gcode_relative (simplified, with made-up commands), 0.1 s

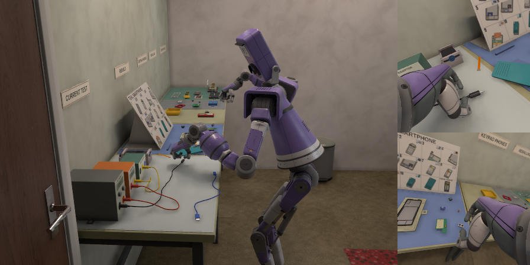R 431 -389 1101, 5 29 -95, 98 -18 0, 12, tips 17 28 107, 17 66 108, 6 43 74, -10 40 66. L 445 304 955, 5 -28 -96, -99 -17 0, 12, tips 18 -28 107, 17 -66 108, 6 -43 74, -10 -40 66. Base. Camera -331 1984 1667, 36 -89 -29, -93 -37 -2

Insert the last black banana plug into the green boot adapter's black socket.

T1 G91 G1 X0.0 Y0.0 Z0.0 A0.0 B0.0 C0.0 S11.3
T2 G91 G1 X1.1 Y-8.9 Z-8.2 A0.0 B0.0 C-1.2 S11.9
